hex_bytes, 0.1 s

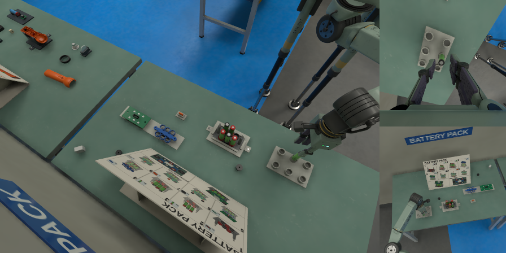R 360 636 233, -1 100 0, 21 0 98, 33. Base. Camera 757, -2 90 44, 100 3 0

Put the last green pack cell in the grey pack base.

7D27F581A800800800B9E800800800
